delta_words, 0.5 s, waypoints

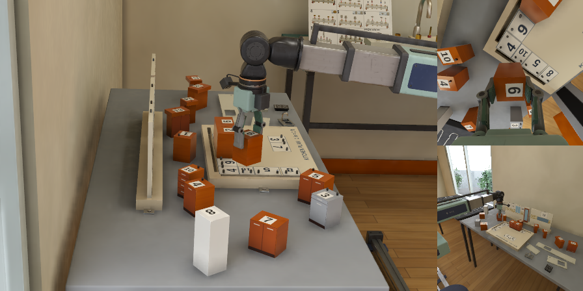R 103 616 1605, 0 100 0, 74 0 67, 49. Camera 717, 2 37 93, 100 -5 0

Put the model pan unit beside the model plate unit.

R left 42 up 9 away 80 cw 36 close 10
